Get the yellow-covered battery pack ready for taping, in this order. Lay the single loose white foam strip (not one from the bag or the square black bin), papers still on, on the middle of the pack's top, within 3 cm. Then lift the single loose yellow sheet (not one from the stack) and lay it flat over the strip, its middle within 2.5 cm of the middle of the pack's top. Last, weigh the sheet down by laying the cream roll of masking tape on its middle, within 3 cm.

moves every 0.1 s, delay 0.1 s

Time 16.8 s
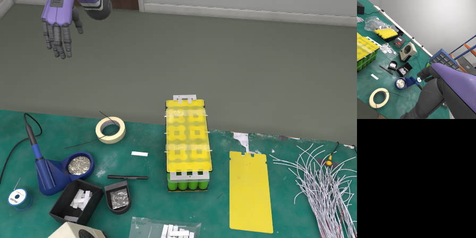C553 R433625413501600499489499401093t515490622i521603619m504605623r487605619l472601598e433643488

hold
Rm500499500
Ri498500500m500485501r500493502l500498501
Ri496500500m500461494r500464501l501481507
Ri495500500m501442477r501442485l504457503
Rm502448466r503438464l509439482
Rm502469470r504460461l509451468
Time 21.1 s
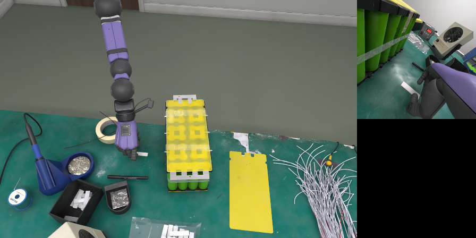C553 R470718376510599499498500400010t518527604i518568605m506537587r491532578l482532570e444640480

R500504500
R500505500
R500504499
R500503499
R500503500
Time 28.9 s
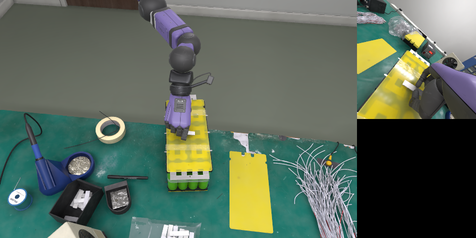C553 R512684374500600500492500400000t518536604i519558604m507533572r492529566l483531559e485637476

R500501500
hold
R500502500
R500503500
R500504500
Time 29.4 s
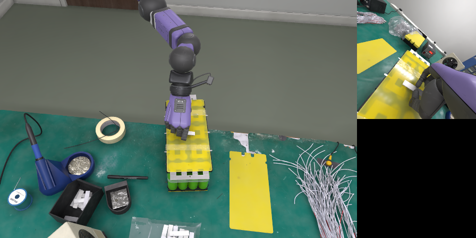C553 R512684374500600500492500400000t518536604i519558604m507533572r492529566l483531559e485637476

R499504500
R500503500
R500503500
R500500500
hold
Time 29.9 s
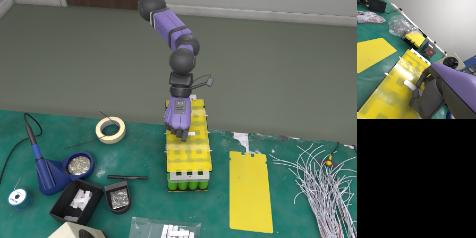C553 R512686374500600500492500400000t518536604i519558604m507533572r492529566l483531559e484638476

hold
Rt499502498
hold
hold
Rt499501498i500497498r500500499
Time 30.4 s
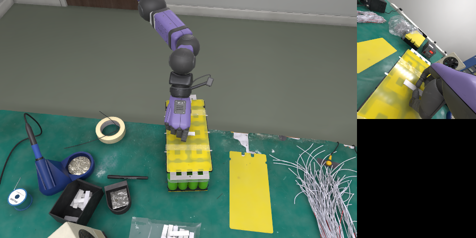C553 R512686374500600500492500400000t518536604i519558604m507533572r492529566l483531559e484638476

R499500500t500500499i500499500r500500499l501500500
Rt500499500i500501500r499500500l500500499
Rt500497501i500503501r499500500l500500501
Rt501496501i500504501r500500499l500500501
Rt500494500i499507501m500501504r500500503l500500502
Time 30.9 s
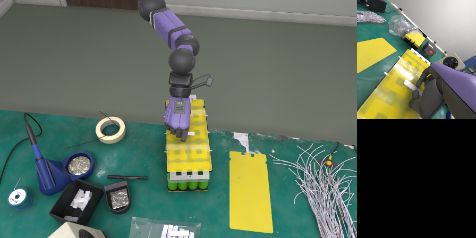C553 R511686374500600500492500400000t517534604i519560605m507533572r492529566l483531558e484638476

Rt500496499m500502508r500502505l501499506
Ri499504500m500502509r499501506l500500505
Ri499502500m500502508r499501505l500500506
Rm499502507l500502507
Rr500501503
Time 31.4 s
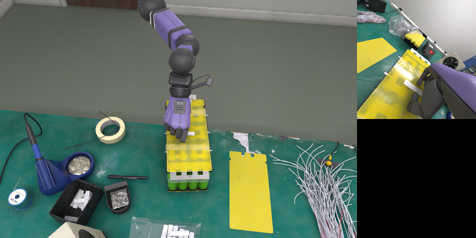C553 R511686374500600500492500400006t518530603i518566605m507535582r491530573l482531565e484638476

Rr500501503l500502505
R500499500r500501503l500501502
R500495500l500501502
R500490500i500499500
R501483500
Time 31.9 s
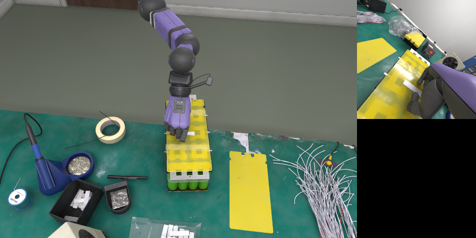C553 R511684374500600500492500400006t518530603i518566605m506536586r491532578l482532570e484638476

R500481500
R500484499
R500490500
hold
hold
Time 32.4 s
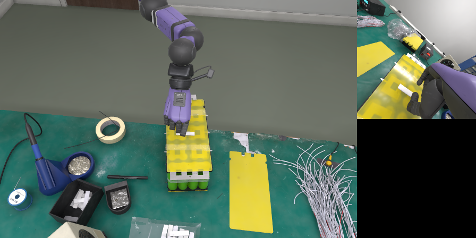C553 R512677374500600500492500400006t517530603i518566605m506536586r491532578l482533570e486636475

hold
Rt502501501i500502501m500501501
Rt520511504i499514506m499507513r500501503l500500501
Rt539528499i499538508m498538535r497516526l498504511
Rt545544486i504559496m498585529r492561539l489528530
Rt529554473i506556484m499600501r492597518l479567524
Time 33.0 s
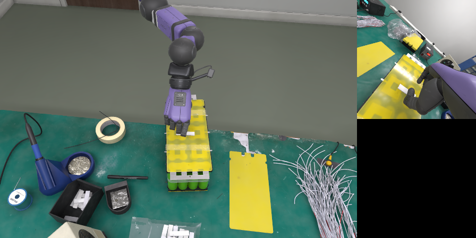C553 R512677374500600500492500400009t537539608i517581612m505545602r491534585l481533573e486636474

Rt501552468i508534483m500572483r493591490l479575504
Rt487534479i506514489r499554476l485558484
Rt493514488i504503497r500518485l495526484
Rt498501499i501492506m500497502r501503497l500510492
Rt504496503i499474514m500480511r501489508l502499501
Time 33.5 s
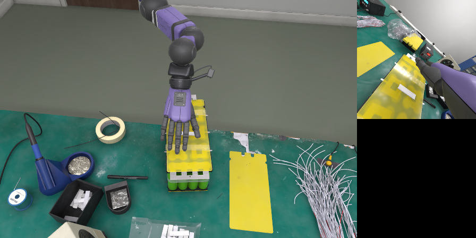C553 R512677374500600500492500400022t558603574i526636596m504643604r482638596l458615586e486636474

Rt504495506i498463513m500465514r502470516l505484510
Rt504494506i498466507m501458508r503460514l506472513
Rt503496503i499478501m501471503r502465507l506468509
Rt501498502i499489499r502478501l504478503
Ri500494499m500493499r501489499l502488500
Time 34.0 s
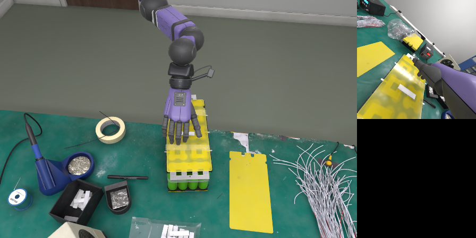C553 R512677374500600500492500400000t564597579i524594611m505600617r485600612l465591597e486636474

Rr501493499l501494499
R500498497499500500500i500495500m500494499r500494499l501494499
R499496492497501500500i500495500m500494499r500495500l501494499
R498492483495501500500i500497500m500497499r500497500
R498487471492500501500
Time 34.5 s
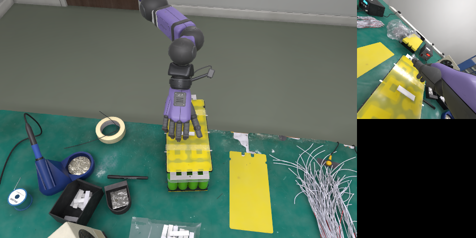C553 R512676373500600499491499400000t565596580i523586610m505590616r486585611l467576596e486636474

R498482460489500501500
R497479454486501501500
R496479453485501501500
R497479452485500501500
R497478451485500501500
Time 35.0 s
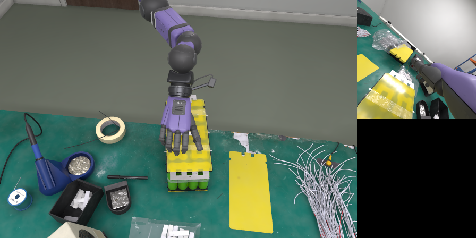C553 R510667352498598479490479403000t565596580i524585610m505589615r486584611l468574596e487631466

R496478451485501501500
R496479453485501501500
R497480455486501501500
R497483461488500500500
R498487472491500500500
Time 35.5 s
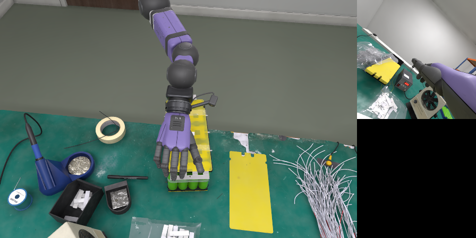C553 R508656326495589456490455411000t565596580i524585610m505589615r486584611l468574596e489621452

R498493484495500500500
hold
R500499498499500500500
hold
hold
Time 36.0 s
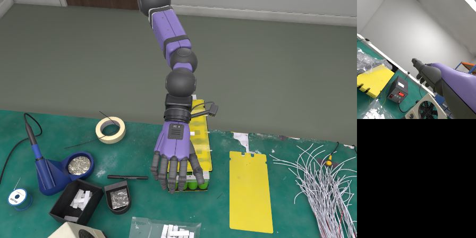C553 R507652318495585448490448415000t565596580i524585610m505589615r486584611l468574596e489615447

B500502500
B500510500
B500523500
B500537500
B500549500
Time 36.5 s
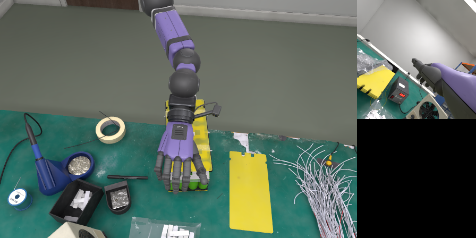C553 R511652317494585448490447415000t565596580i524585610m505589615r486584611l468574596e493615446

B500558500
B500564500
B500566500
B500564500
B500559500
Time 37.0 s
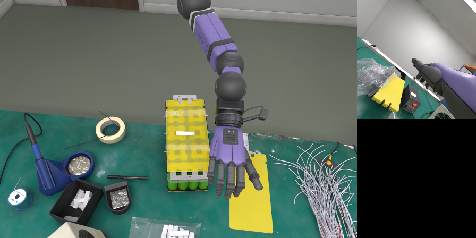C553 R541652314495585448490447416000t565596580i524585610m505589615r486584611l468574596e523615443

B500552500
B501542500
B501529500
B500515500
hold
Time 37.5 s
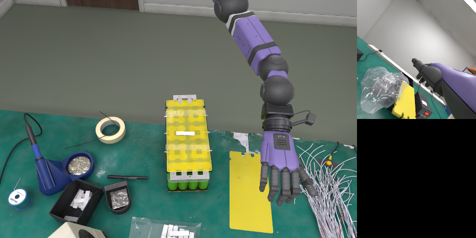C553 R566652311495585448490447416000t565596580i524585610m505589615r486584611l468574596e548615440

hold
hold
hold
hold
hold
R500503500
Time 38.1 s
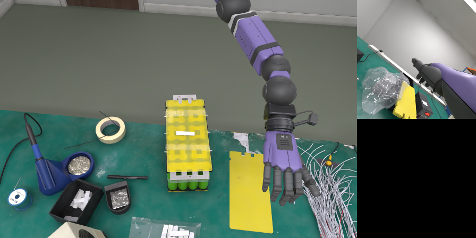C553 R567652311494585448490447415000t565596580i524585610m505589615r486584611l468574596e548615440

R500507500e500507500
R500511500e500513500
R500515500e500518500
R500519500e500520500
R500524500e500521500
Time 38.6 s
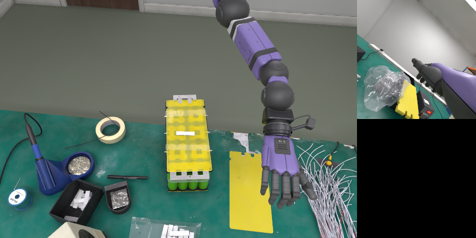C553 R567658311494585448490448415000t565596580i524585610m505589615r486584611l468574596e549619440

R500527500e500521499
R500525500e500521499
R500522500e500521500
R500521500e500521500
R500521500e500521500
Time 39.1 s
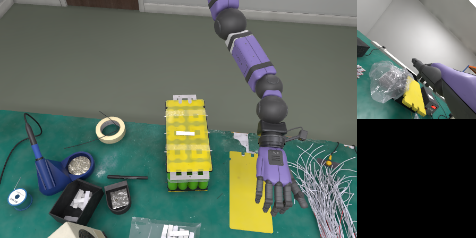C553 R567670311494585448490447415000t565596580i524585610m505589615r486584611l468574596e549630440

R500520500e500521500
R500521500e500521500
R500521500e500521500
R500520500e500521500
R500521500e500521500
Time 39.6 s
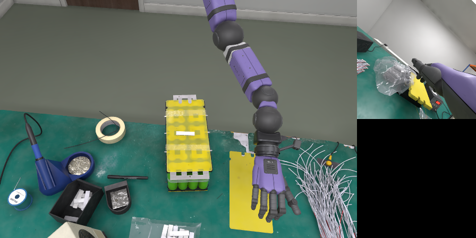C553 R567681311494585448490447415000t565596580i524585610m505589615r486584611l468574596e549641440

R500522500e500521500
R500521500e500521500
R500519500e500521500
R500521500e500520500
R500521500e500520500
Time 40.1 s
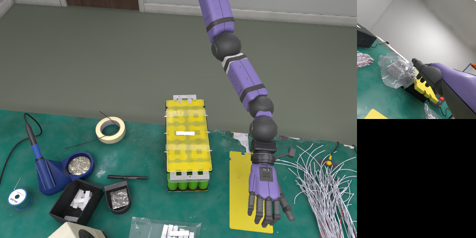C553 R567692311494585448490447416000t565596580i524585610m505589615r486584611l468574596e549652440

R500520500e500521500
R500520500e500521500
R500520500e500521500
R500520500e500521500
R500520500e500521500
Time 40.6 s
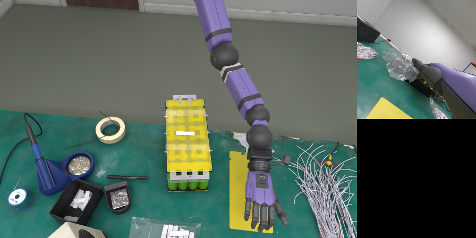C553 R567703311494585448490448415000t565596580i524585610m505589615r486584611l468574596e549663440

R500521500e500520500
R500520500e500520500
R500520500e500520500
R500519500e500520500
R500520500e500520500
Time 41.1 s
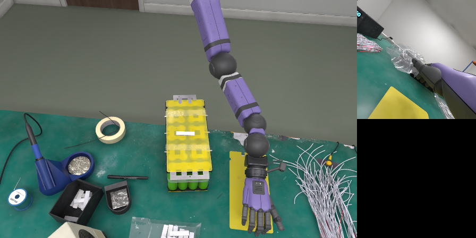C553 R567713311494585448490447416000t565596580i524585610m505589615r486584611l468574596e549673440

R500519500e500521500
R500516500e500522500
R500512500e500519501
R500508500e500511500
Re500503500
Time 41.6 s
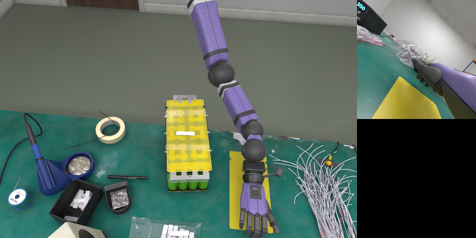C553 R567722311495585448490447416000t565596580i524585610m505589615r486584611l468574596e549684440

hold
hold
hold
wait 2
R500502500
R499504500
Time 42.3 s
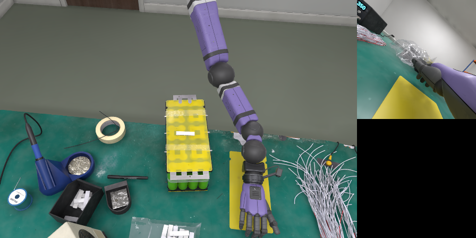C553 R567722311494585448490447416000t565596580i524585610m505589615r486584611l468574596e549685440

R499505500
R499505500
R500504501
R500504501
R500504500
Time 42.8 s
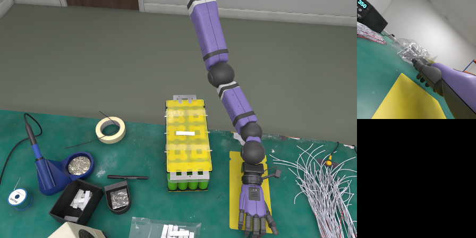C553 R566724311494585448490447416000t565596580i524585610m505589615r486584611l468574596e548685440

R500504500
R500503500
R500504500
R500504500
R500505500
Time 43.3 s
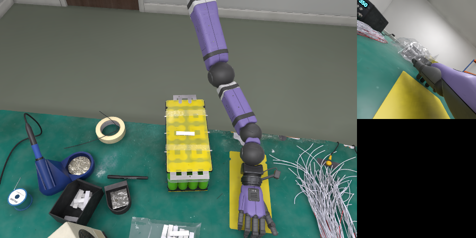C553 R566726311494585448490447416000t565596580i524585610m505590615r486584611l468574596e548684439

R500506501
R500500501m500499501
R499499500r500499499
hold
Rm500499501
